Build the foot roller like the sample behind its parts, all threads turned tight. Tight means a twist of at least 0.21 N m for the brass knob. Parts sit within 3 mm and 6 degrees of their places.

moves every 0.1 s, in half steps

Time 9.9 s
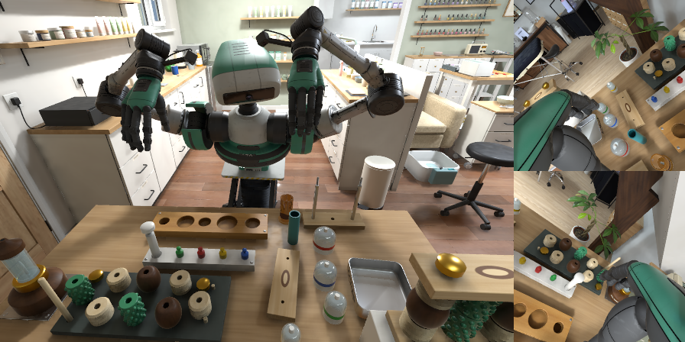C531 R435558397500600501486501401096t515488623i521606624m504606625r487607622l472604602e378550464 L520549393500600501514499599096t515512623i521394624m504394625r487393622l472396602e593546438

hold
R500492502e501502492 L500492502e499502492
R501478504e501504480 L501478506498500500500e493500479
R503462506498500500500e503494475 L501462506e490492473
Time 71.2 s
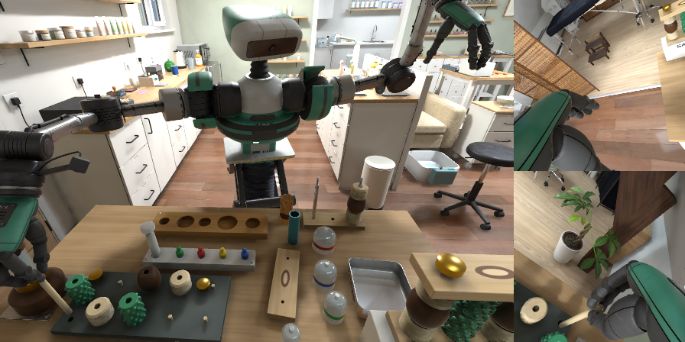C531 R400589324500600499496499400001t516538624i524553625m506555626r490542558l478541554e385553431 L623523423500600500456500590096t515512623i521394624m504394625r487393622l472396602e627543492

hold
hold
hold
R502482500i499498499m500495497l500501499
R504460501
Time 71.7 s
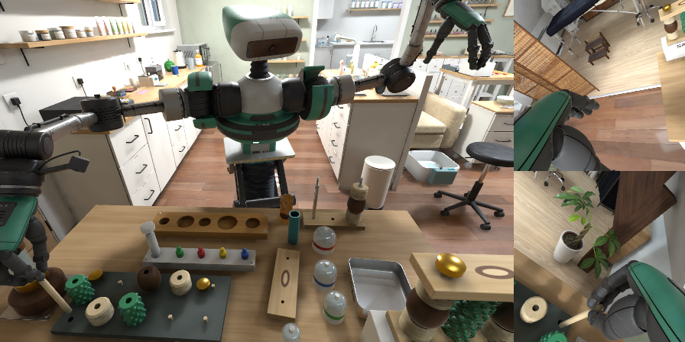C531 R399589324500600499496499400001t516538624i524553625m506555626r490542558l478541553e385553431 L623523423500600500456500590096t515512623i521394624m504394625r487393622l472396602e627543492

R513434506t500506498r500501499e503478496
R524420513
R549418524500498500500
R573430535500496500500l500500499
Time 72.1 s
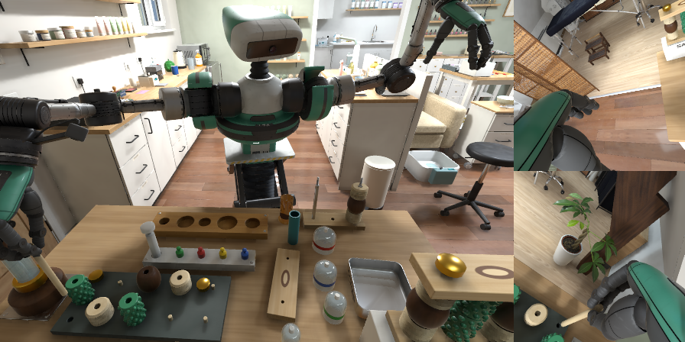C531 R403576326500600499496499400001t516538624i524553625m506554625r490543558l478542553e386548430 L623523423500600500456500590096t515512623i521394624m504394625r487393622l472396602e627543492

R590450543500494500500r499500499
R597470548502494500500t499507498m500495498
R601478549502494498500
R603482549502494498500r500501499e508486497
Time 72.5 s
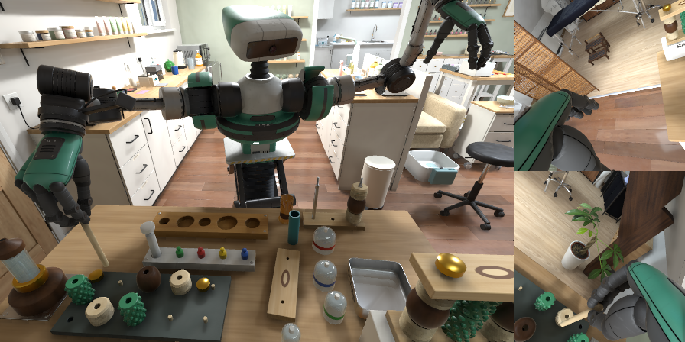C531 R424566336500600499500499400001t516538624i524553625m506555625r490543557l478541552e386547431 L623523423500600500456500590096t515512623i521394624m504394625r487393622l472396602e627543492

R603482549500494500500l501500499
R601482549500494500500
R601482549502494500500
R603482549502494498500
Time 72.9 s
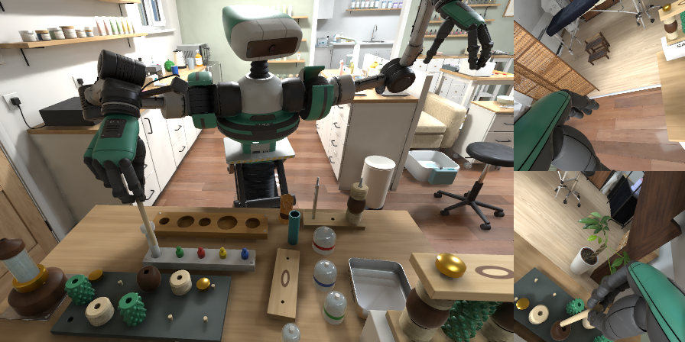C531 R445563346500600499504499400001t516538624i524553625m506555625r490543556l478541551e388544428 L623523423500600500456500590096t515512623i521394624m504394625r487393622l472396602e627543492

R603480549e527476474
R603482549500496500500
R603480549500494500500
R603482551502494500500
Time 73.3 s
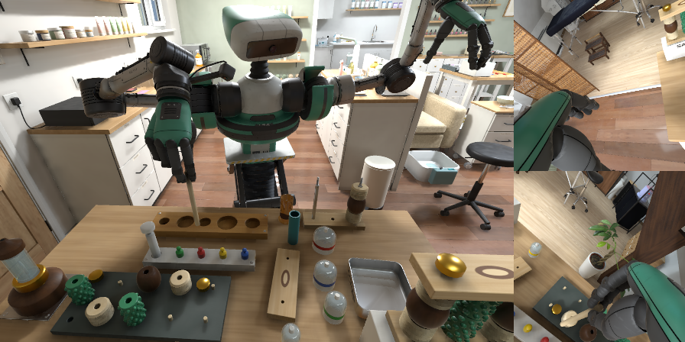C531 R466559356500600499508499400001t516538624i524553625m506555625r490543556l478541551e395539421 L623523423500600500456500590096t515512623i521394624m504394625r487393622l472396602e627543492

R601482551502494500500
R601482549502494500500e556466467
R603480549500494498500e559462470
R603480551500494498500
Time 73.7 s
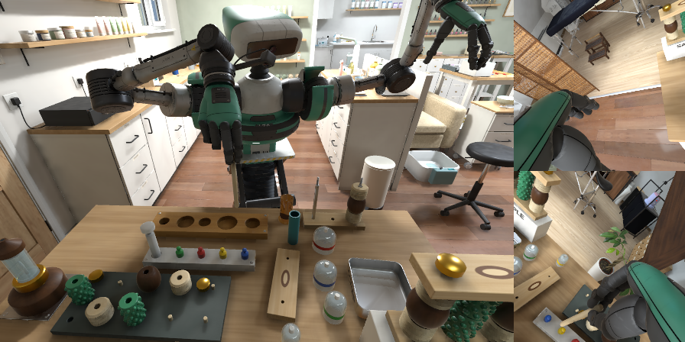C531 R484556365500600500511500401001t516538624i524553625m506555625r490543556l478541551e406533414 L623523423500600500456500590096t515512623i521394624m504394625r487393622l472396602e627543492

R603480551500494500500
R601484551502494500500
R601482551e584464481
R601484549500496500500e587464487
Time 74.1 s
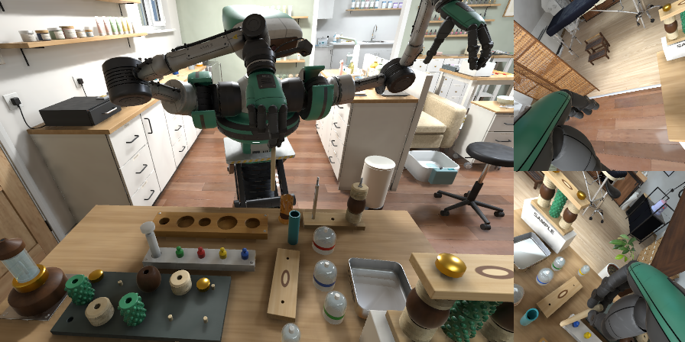C531 R508552376500600500515500401001t516538624i524553625m506555625r490543556l478541551e422526408 L623523423500600500456500590096t515512623i521394624m504394625r487393622l472396602e627543492

R601482549500494500500e590466492
R601482551500494498500
R601482551500494498500
R601488551500494500500
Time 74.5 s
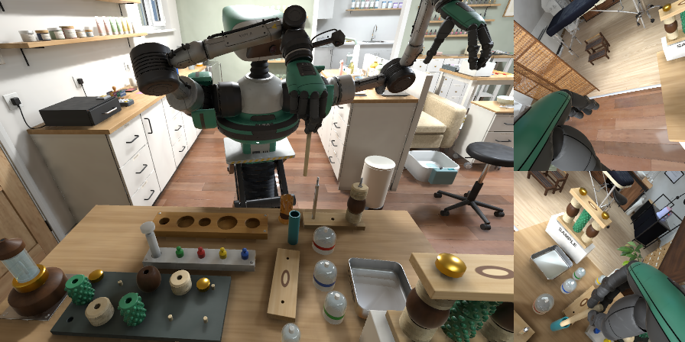C531 R529548386500600500519500402001t516538624i524553625m506555625r490543556l478541551e441520407 L623523423500600500456500590096t515512623i521394624m504394625r487393622l472396602e627543492

R599504550500494500500
R593524548500494498500e582494512
R573558537e563510504
R550584526500498498500e542524495
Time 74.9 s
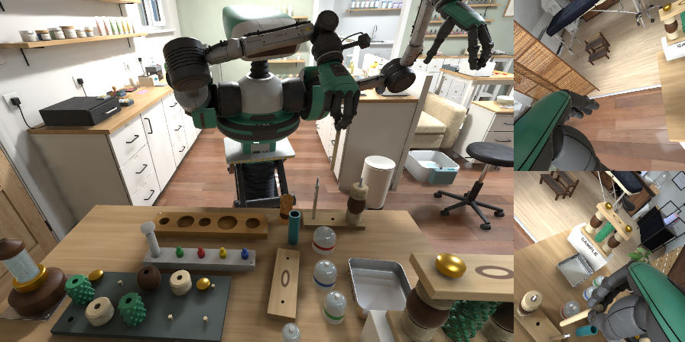C531 R548553395500600500522500403001t516538624i524553625m506555625r490543556l478541551e459519409 L623523424500600500456500590096t515512623i521394624m504394625r487393622l472396602e627542492

R526604513e520534485
R508606503t498507498m499494497
R500598500
R498588500
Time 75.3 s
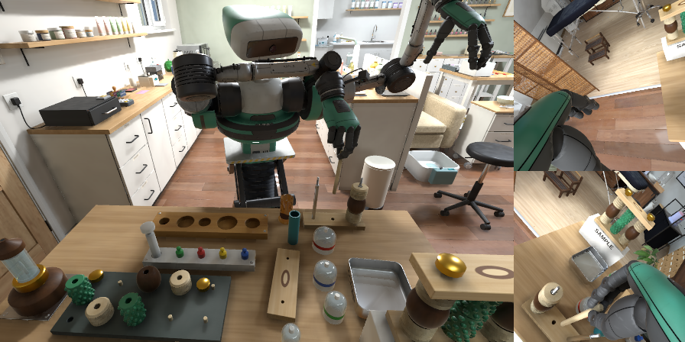C531 R551574396500600500523500403001t515538624i524553625m506555625r490543556l478541551e461526406 L623523423500600500456500590096t515512623i521394624m504394625r487393622l472396602e627542492

R500572500
R500560502e503518494
R500544502
R498532500
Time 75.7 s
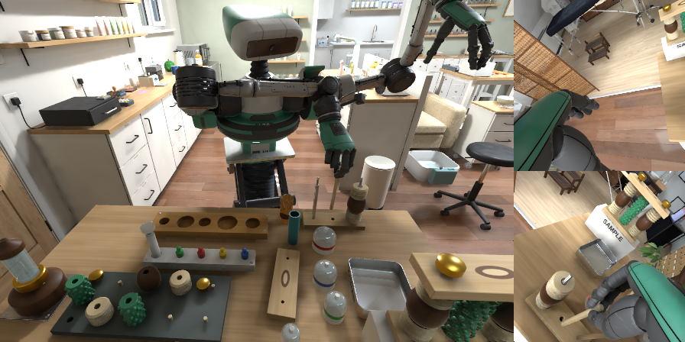C531 R551587397500600500523500403000t515538624i524553625m505555625r490543556l478541551e462531404 L623523423500600500456500590096t515512623i521394624m504394625r487393622l472396602e627542492

R498518500
hold
hold
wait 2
R500498500
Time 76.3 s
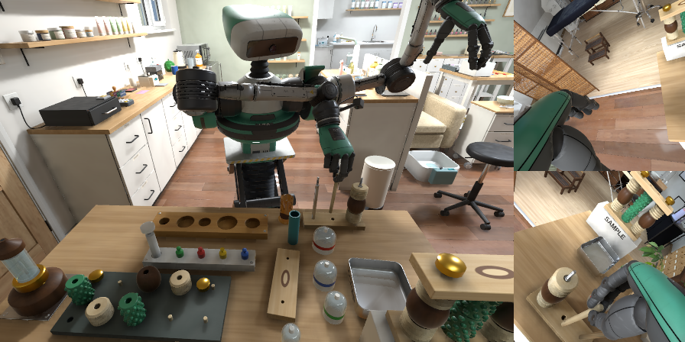C531 R551589397500600500523500403000t515538624i524553625m505555625r490543556l478541551e462532403 L623523423500600500456500590096t515512623i521394624m504394625r487393622l472396602e627542492

R500496500
hold
R500498500
hold
hold
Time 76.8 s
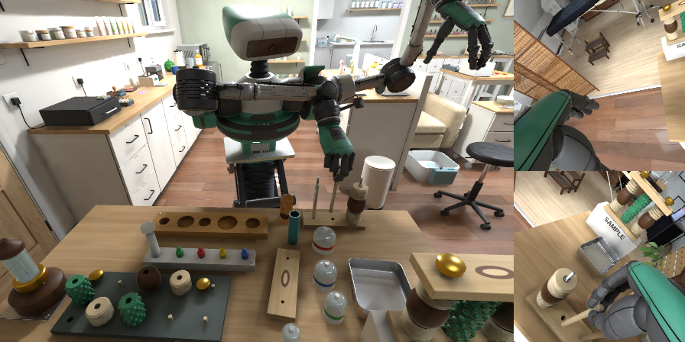C531 R551589396500600500523500403000t515538624i524553625m505555625r490543556l478541551e462532404 L623523423500600500456500590096t515512623i521394624m504394625r487393622l472396602e627542492

R501502494496500499500
R504506487492500497500
R503508490
R501510496498500498500
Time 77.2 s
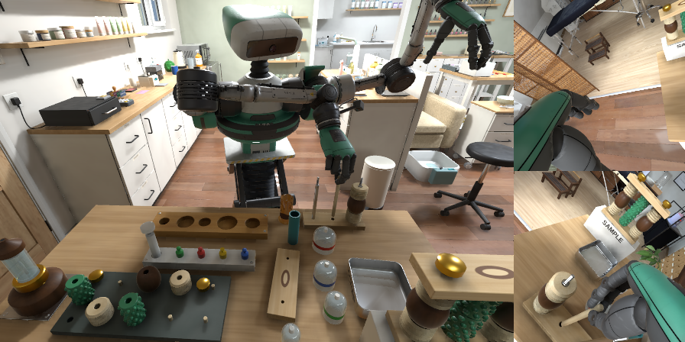C531 R552590395502600497523496403000t515538624i524553625m505555625r490543556l478541551e462532404 L623523423500600500456500590096t515512623i521394624m504394625r487393622l472396602e627542492

hold
hold
hold
R500502500
hold
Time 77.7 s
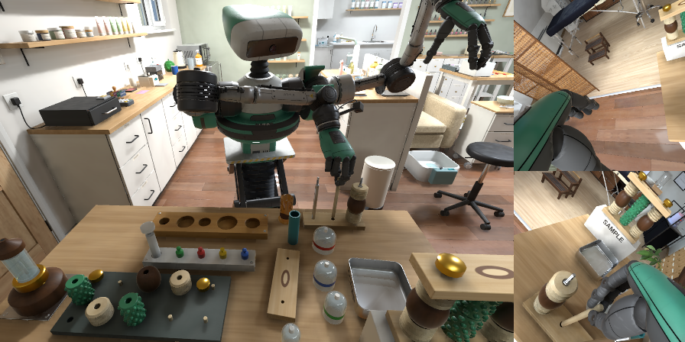C531 R552591394502600497523496403000t515538624i524553625m505555625r490543556l478541551e462533403 L623523423500600500456500590096t515512623i521394624m504394625r487393622l472396602e627542492

R500504500
R500504500
R500506500
R500504500
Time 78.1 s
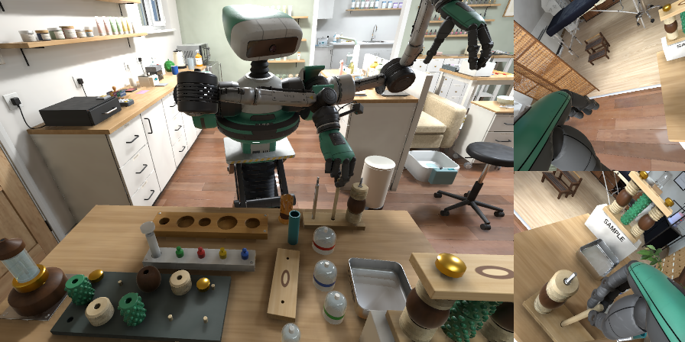C531 R552592394502600497523496403000t515538624i524553625m505555625r490543556l478541551e463533403 L623523423500600500456500590096t515512623i521394624m504394625r487393622l472396602e627542492

hold
hold
R500502500
R500504500
R500504500
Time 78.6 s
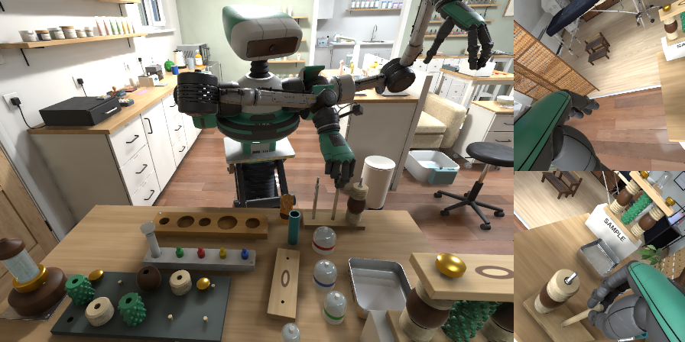C531 R552593394502600497523496403000t515538624i524553625m505554625r490543556l478541551e463534403 L623523423500600500456500590096t515512623i521394624m504394625r487393622l472396602e627542492

R498504500
R498504500
hold
R500504500
hold
R500504502
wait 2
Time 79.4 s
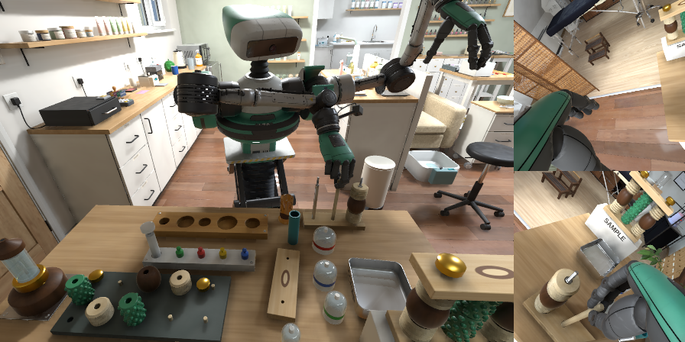C531 R552593394502600497523496403000t515538624i524552625m505554625r490543556l478541551e463534403 L623523423500600500456500590096t515512623i521394624m504394625r487393622l472396602e627542492

R500500500
R500496500
hold
R500496500
hold
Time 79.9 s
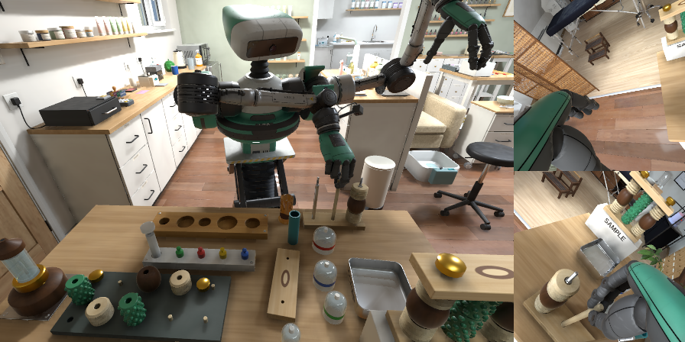C531 R552593394502600497523497403000t515538624i524553625m505554625r490543556l478541551e463534403 L623523423500600500456500590096t515512623i521394624m504394625r487393622l472396602e627542492

hold
hold
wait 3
R498498500
hold
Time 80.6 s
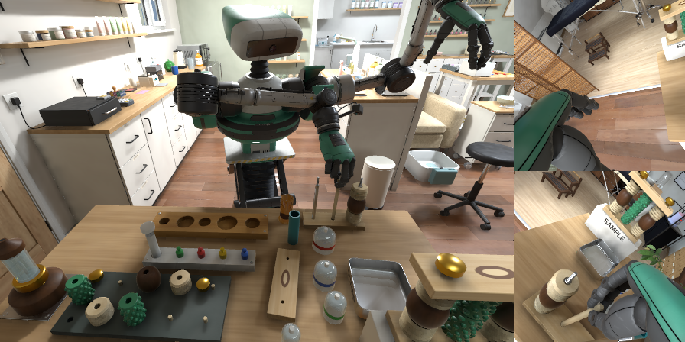C531 R552593394502600497523496403000t515538624i524553625m505554625r490543556l478541551e462534403 L623523423500600500456500590096t515512623i521394624m504394625r487393622l472396602e627542492

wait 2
R500502502
R500506502
R500508500
R500506500
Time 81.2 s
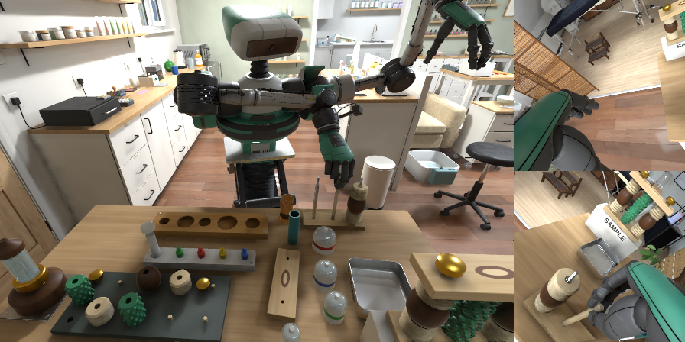C531 R552593394502600497523496403000t515538624i524552625m505554625r490543556l478541551e463534403 L623523423500600500456500590096t515512623i521394624m504394625r487393622l472396602e627542492

R500506500t499508497i499498499m501496498
R500508500
hold
R500508500
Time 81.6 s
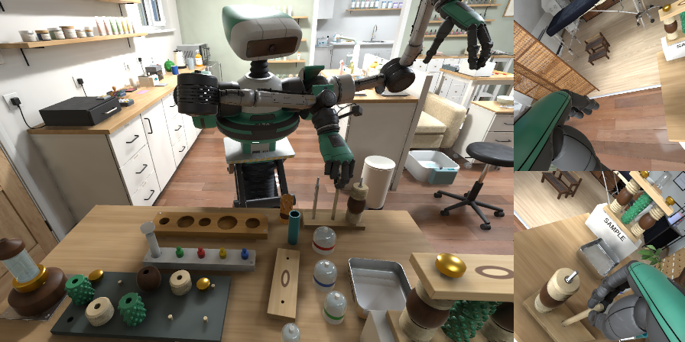C531 R552594394502600496523496403000t515538624i523552625m506554624r490543556l478541551e463534403 L623523424500600500456500590096t515512623i521394624m504394625r487393622l472396602e627542492

hold
R500508500
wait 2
R500502500
R500496500
